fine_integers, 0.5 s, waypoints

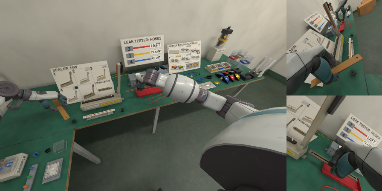R 701 -321 140, 14 -2 -99, 97 -20 14, 10, tips 21 44 153, 34 74 155, 8 75 154. L 807 240 143, 0 0 -100, -30 95 1, 22, tips 22 -36 153, 34 -78 155, 10 -79 154. Base. Camera 177 -40 706, 58 -34 -74, -50 -86 0
70146,-32057,14026,23514,19128,1464,1025,2119,4381,15270,3363,7439,15450,820,7453,15417,80707,24008,14254,4794,-31010,-73,2202,2185,-3621,15343,3422,-7835,15503,972,-7891,15381,0,0,0

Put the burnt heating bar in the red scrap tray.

73629,-44336,9123,23135,18859,1966,0,2350,6546,14481,3171,6260,15054,770,6392,14949,80711,24025,14211,4787,-31003,-108,707,2560,-6145,14530,3167,-6422,15085,878,-6846,14932,7,0,1
